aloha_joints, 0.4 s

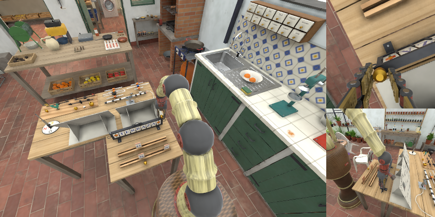R joints 14 42 31 68 0 38 -166, 684 -160 157, 0 0 -100, 47 88 0, 32. Torso joints 414. Base. Camera 50 154 1101, 57 -30 -77, -46 -89 0
[0.241, 0.733, 0.548, 1.186, -0.002, 0.669, -2.896, 0.24, 0.414, 0.000, 0.000, 0.000]

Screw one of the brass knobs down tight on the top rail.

[0.242, 0.733, 0.549, 1.187, -0.001, 0.670, -2.706, 0.00, 0.414, 0.000, 0.000, 0.000]
